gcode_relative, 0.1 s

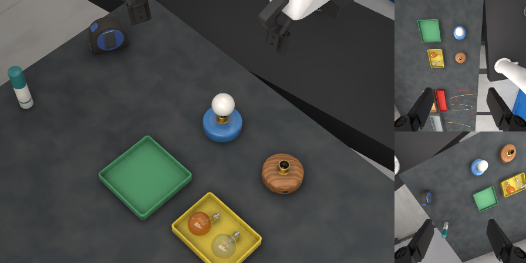R 380 -107 271, -3 9 -100, 56 83 6, 89. L 356 169 360, 1 -4 -100, -98 21 -2, 89. Camera 895 402 969, -45 -33 -83, -59 81 -1

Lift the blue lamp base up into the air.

T1 G91 G1 X-1.9 Y8.4 Z-13.6 A2.8 B1.8 C-3.3 S89.0
T2 G91 G1 X6.2 Y1.4 Z-5.9 A0.2 B1.1 C4.8 S52.0
